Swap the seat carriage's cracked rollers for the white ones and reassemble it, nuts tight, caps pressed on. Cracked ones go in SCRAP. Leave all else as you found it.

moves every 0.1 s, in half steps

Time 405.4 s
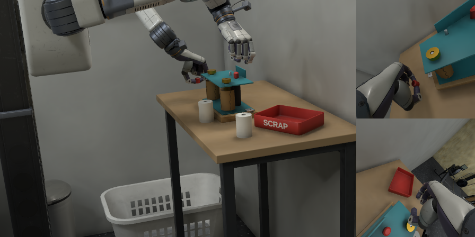C516 R545587703499600500549500413016t517525607i517569608m506544575r490540566l478539559e510517650 L509614765504600504413506451004t518467606i518441608m506455563r490457556l478459551e448530816

R475522607 L489566512502534499500
R480532588e483544584 L492554508502528499500e479528510
R485542564e488560561 L495542505502522500500e481526512
R492550533e495568530 L498530501502516500500e483524510
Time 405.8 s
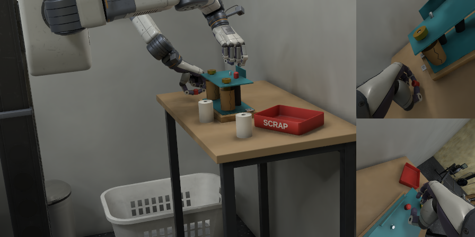C516 R540594722499600500549500413016t517525607i517569608m506544575r490540566l478539559e507525666 L507625767505600505405507471004t518467606i518441608m506455563r490457556l478459551e444535819

R497552514e497566512 L500524500500512500500e486524507
R502542499e500550500 L500512500500508500500e490512506
R500534498e500536498 L498506501
R500522500e500526502
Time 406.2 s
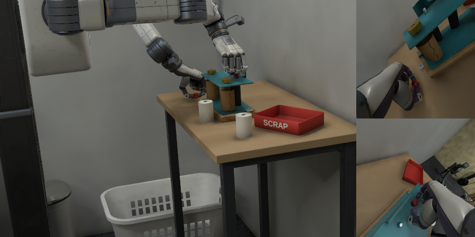C516 R540602722499600500549500413016t517525607i517569608m506544575r490540566l478539559e506535667 L507628767505600505403506476004t518467606i518441608m506455563r490457556l478459551e442538819

R500514500e500520502
R500504500500502500500e499512498
hold
hold
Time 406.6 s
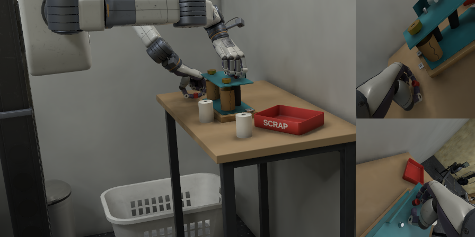C516 R540603722499600500548500412016t517525607i517569608m506544575r490540566l478539559e506538667 L507628767505600505403506475004t518467606i518441608m506455563r490457556l478459551e442538819

hold
R500500500
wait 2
L502508500
L502518500
L502522500
